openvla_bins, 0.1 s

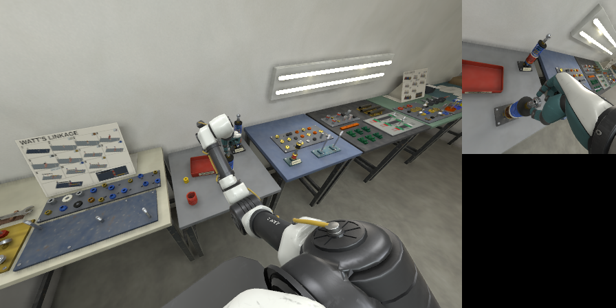R -13 -28 763, -2 73 68, 34 -64 69, 17, tips 15 24 124, 15 69 126, 6 44 74, -10 40 66, -22 39 59. Base. Head -32 43. Camera 807, 0 -73 -68

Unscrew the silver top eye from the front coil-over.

128 128 128 128 156 155 45 128 128 128 128 128 128 128 128 128 128 128 128 128 128 128 128 128 128 128 128
